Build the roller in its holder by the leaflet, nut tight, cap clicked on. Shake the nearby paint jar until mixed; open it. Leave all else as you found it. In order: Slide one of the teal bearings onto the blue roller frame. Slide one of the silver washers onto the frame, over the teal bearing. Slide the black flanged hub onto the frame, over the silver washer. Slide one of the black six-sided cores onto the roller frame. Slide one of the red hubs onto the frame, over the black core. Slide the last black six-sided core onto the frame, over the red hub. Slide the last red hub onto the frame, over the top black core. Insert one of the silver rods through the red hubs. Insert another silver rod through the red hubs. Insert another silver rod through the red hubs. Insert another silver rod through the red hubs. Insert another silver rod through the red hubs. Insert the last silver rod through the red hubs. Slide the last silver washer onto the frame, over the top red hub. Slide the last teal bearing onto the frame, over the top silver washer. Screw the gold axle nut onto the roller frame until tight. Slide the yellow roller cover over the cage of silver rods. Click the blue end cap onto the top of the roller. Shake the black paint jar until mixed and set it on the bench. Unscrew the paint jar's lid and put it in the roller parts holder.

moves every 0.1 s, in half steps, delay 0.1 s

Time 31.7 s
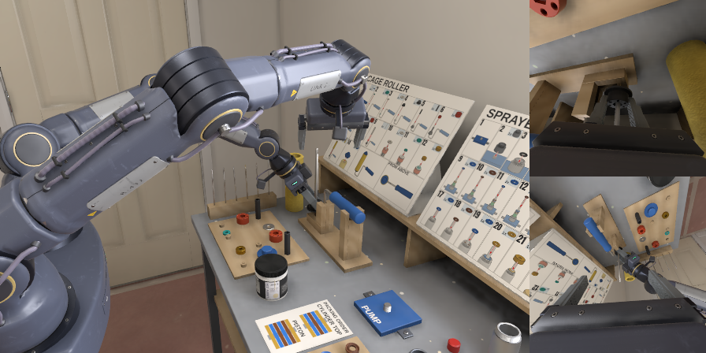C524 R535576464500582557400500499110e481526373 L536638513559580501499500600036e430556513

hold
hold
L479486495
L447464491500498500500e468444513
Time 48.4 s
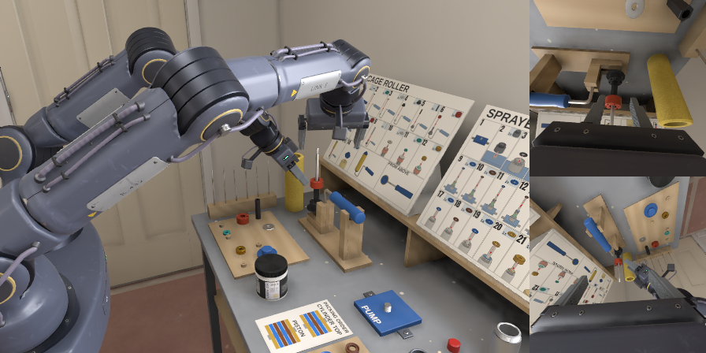C524 R535575464500582557400500499110e481526373 L523618513556581519468500595044e446525456

L411524530500488500483e462462558
L412522528500488500500e461466564
L411524526501488502500
L423532522501490502500
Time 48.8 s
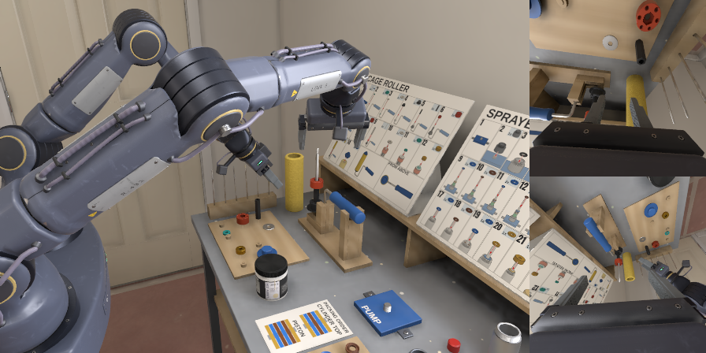C524 R535575464500582557400500499110e481526373 L504623519554581523460501592040e437516468

L435544519500492500500
L464536511
L490518502
L497506500
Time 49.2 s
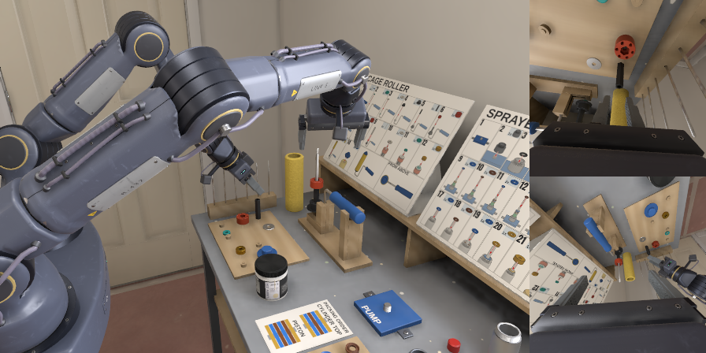C524 R535576464500582557400500499110e481526373 L494630522553581526456501590027e438517471

hold
hold
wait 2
L499530498
L498558501501500502500
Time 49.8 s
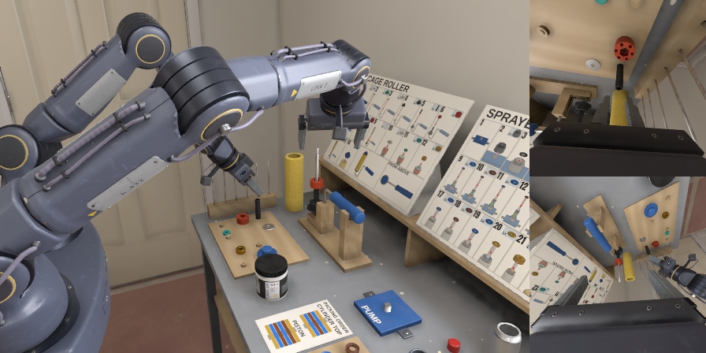C524 R535576464500582557400500499110e481526373 L494631522553581526455500590027e438518471

L498552501
L500526500
L498508497
L496502498
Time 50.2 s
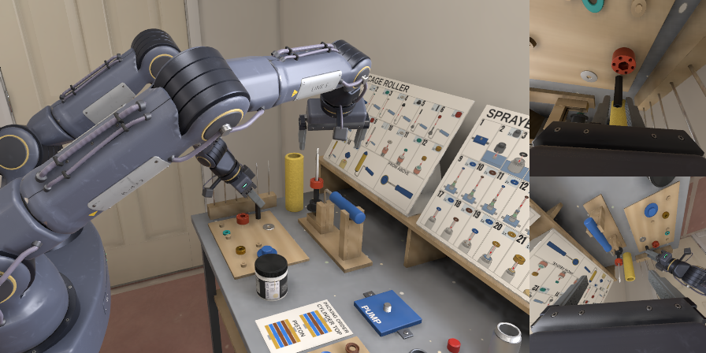C524 R535576464500582557400500499110e481526373 L494641523552581526455500590027e445526469

hold
L498498501500500500482
hold
L499498498
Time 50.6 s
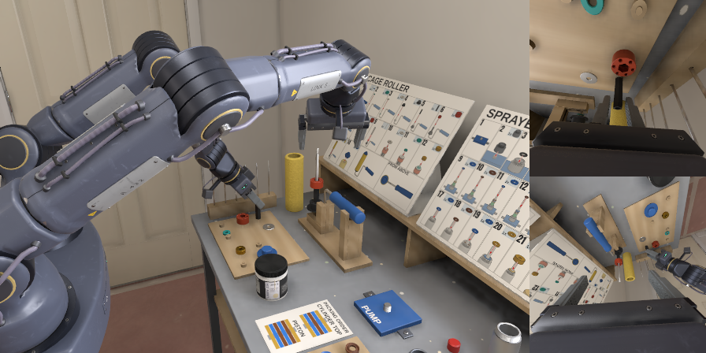C524 R535576464500582557400500499110e481526373 L494641523552581526456500590027e445527469

hold
hold
hold
L499492498
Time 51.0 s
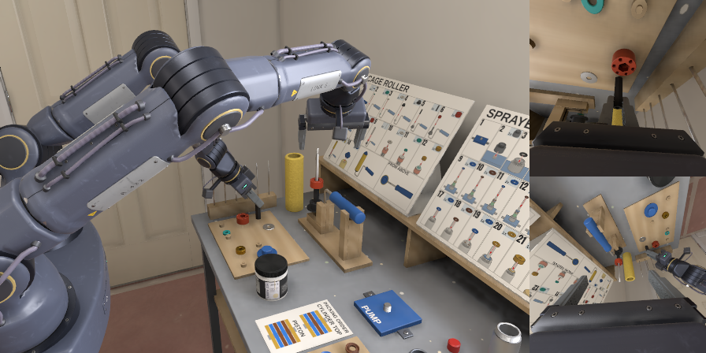C524 R535576464500582557400500499110e481526373 L494641523552581526455500590014e445527469

L505460497500500500490e478470503
L511428492e453440516
L518428490e445440533
L522442490e448456544
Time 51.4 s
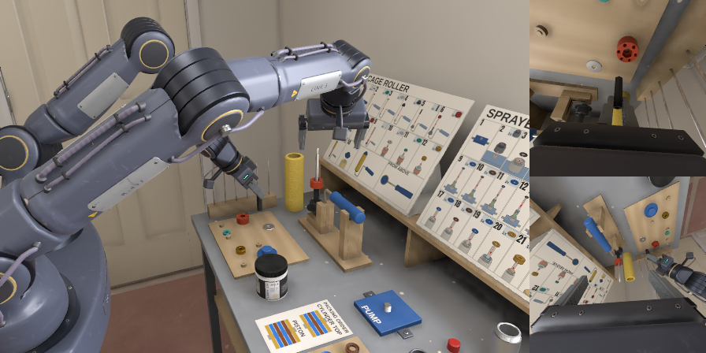C524 R535576464500582557400500499110e481526373 L496631522552581526455500590014e440520470

L528452490502498499500e469474519
L534446489e508490445
L541432481500498500500e531502388
L544420476e532510378
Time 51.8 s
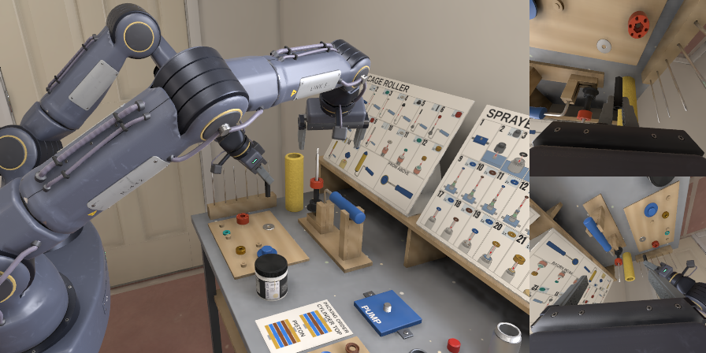C524 R535576465500582557400500499110e481526373 L503619520552581527455500589014e434513471

L546416478500496500500e522514399
L548416481500496500500e515516421
L548418481500496500500e512518440
L548418481500496500500e511518456
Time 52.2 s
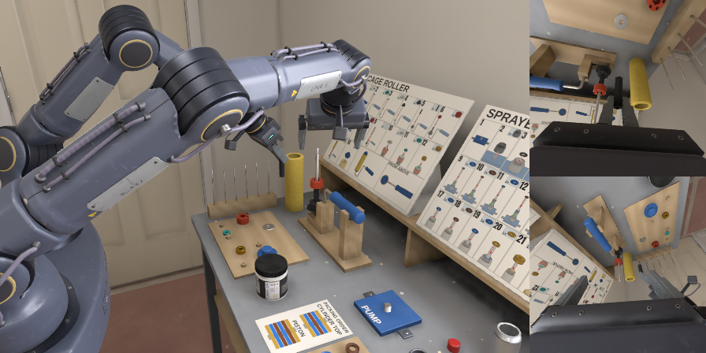C524 R535576464500582557400500499110e481526373 L513601515551581528453499588014e438515448

L549416480
L549420483499498498500
L550424484499496498500
L555438495
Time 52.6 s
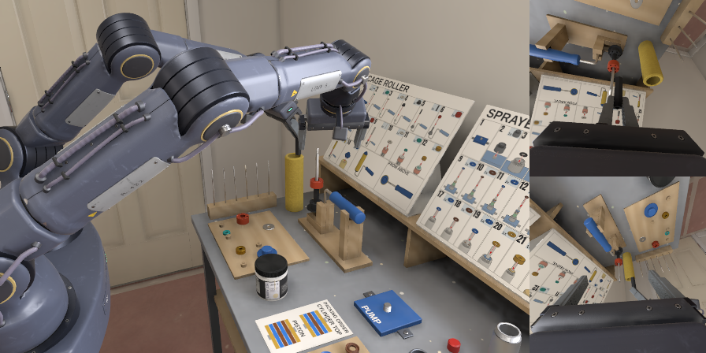C524 R535576464500582557400500499110e481526373 L525584511551581529451500587014e440518440

L562470515
L552498525
L526510516
L505510504
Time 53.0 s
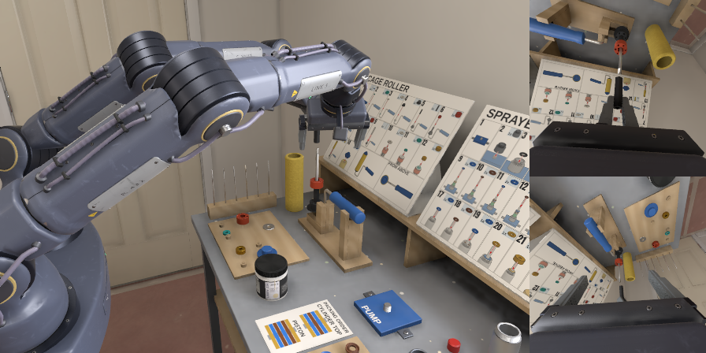C524 R535576464500582557400500499110e481526373 L537579514550582529450500587014e446526446

hold
hold
hold
hold
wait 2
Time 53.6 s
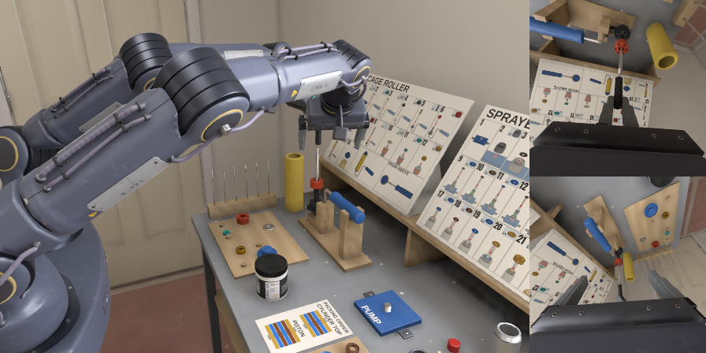C524 R535576464500582557400500499110e481526373 L537580514551581529450500587014e447526446

hold
L496508501502500499500
L494520502
L496528501
L497536500
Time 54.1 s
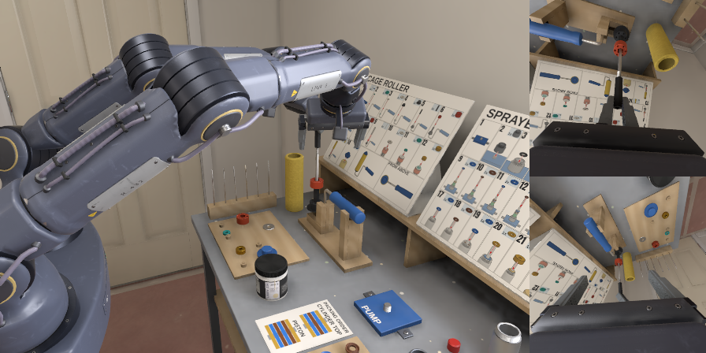C524 R535576464500582557400500499110e481526373 L536583514551581530450500587014e447527446

L498558501
L498580501
L497590500e517532507
L497584500e514530510
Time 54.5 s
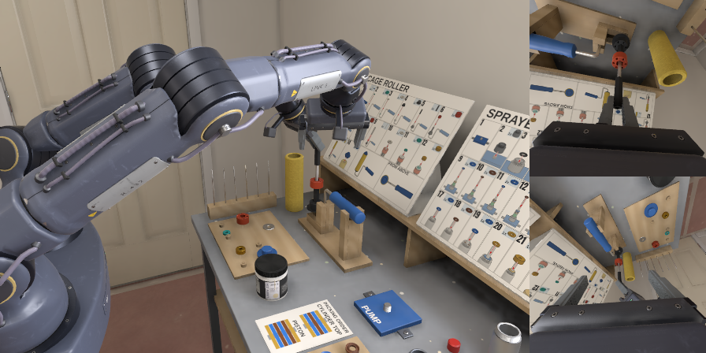C524 R535576464500582557400500499110e481526373 L537597514551581530450500587014e449531445

L497558500
L497532500
L497510500
hold
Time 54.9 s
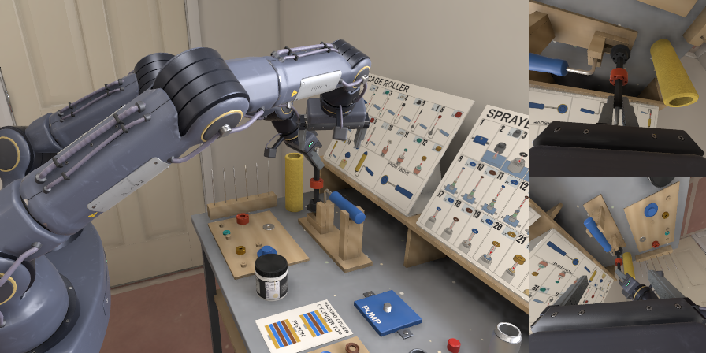C524 R535576464500582557400500499110e481526373 L536608514551581530450500587014e451535447

hold
L498500501500500500514
L498500501500500500508
hold
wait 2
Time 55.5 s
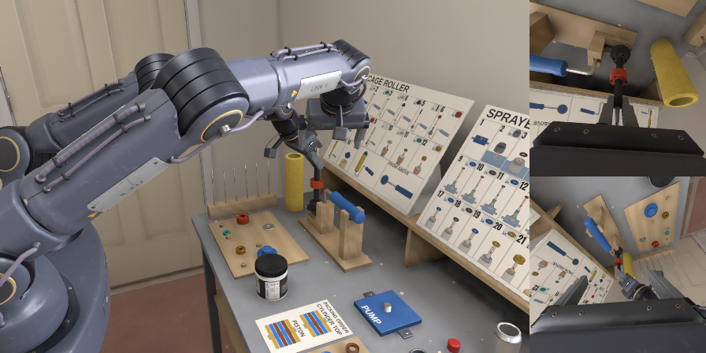C524 R535576464500582557400500499110e481526373 L536608514551581530450500587018e451536447

L497498500
L490494497
L464480484
L434472473
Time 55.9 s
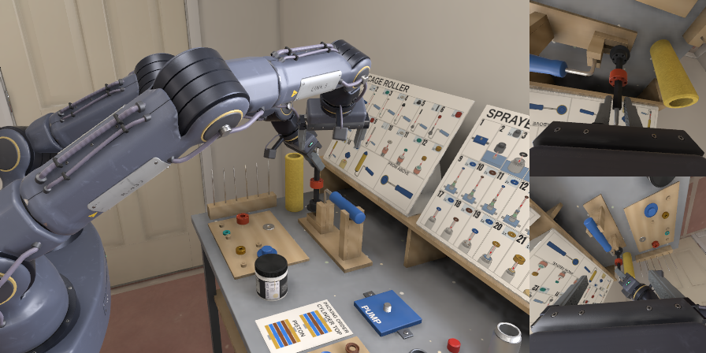C524 R535576464500582557400500499110e481526373 L536609514551581530450499587022e451535446

L417500482500498500500
L409536503500494500500
L408558515500494500500
L411558516500494500527e474458564
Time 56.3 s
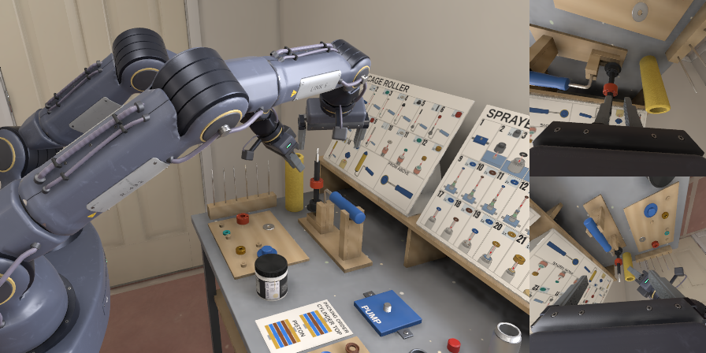C524 R535575464500582557400500499110e481526373 L520609511551580531448500586022e444523443

L434542510
L454528508498498501500
L467522506
L468522503500498500500e482486561
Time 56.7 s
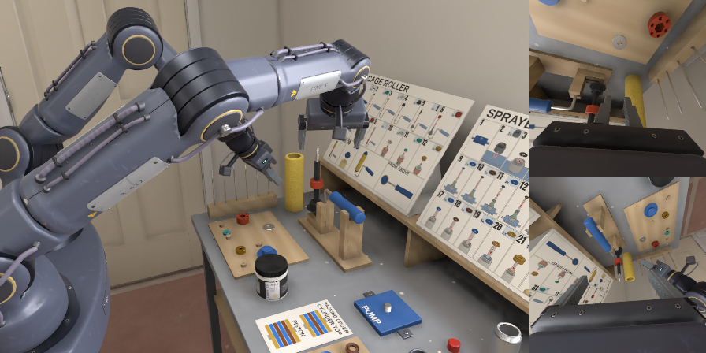C524 R535576464500582557400500499110e481526373 L506619514550581532446500584022e438515456

L465522502498498501500e493496532
L455528505500498503500e523520467
L437544508500498500500e549550420
L425554511502496499500e555568425
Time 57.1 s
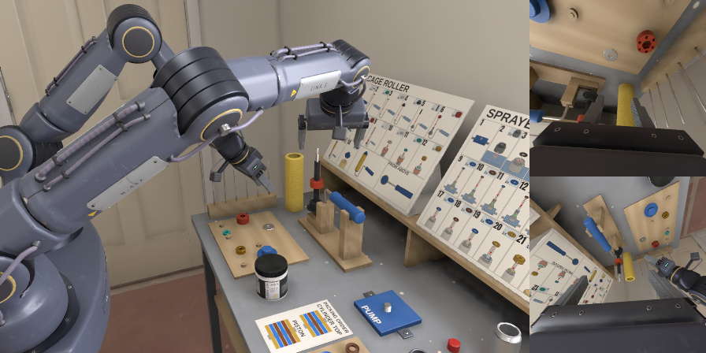C524 R535576464500582557400500499110e481526373 L498625516548582532445500583049e438515460

L427560514502494499500e552576452
L440558512
L464544508502498499500
L488522501
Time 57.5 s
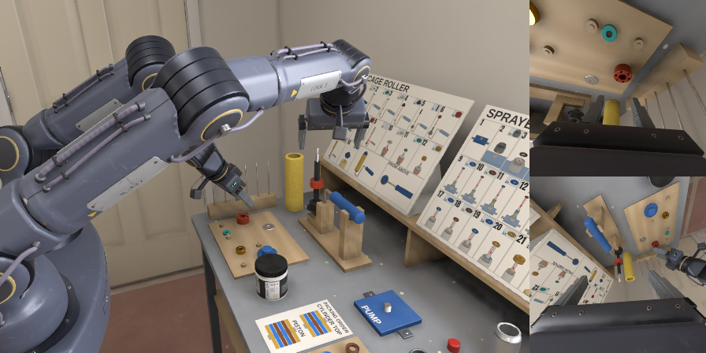C524 R535575464500582557400500499110e481526373 L483638518548581534442500582049e449530448

hold
L499502498
hold
hold
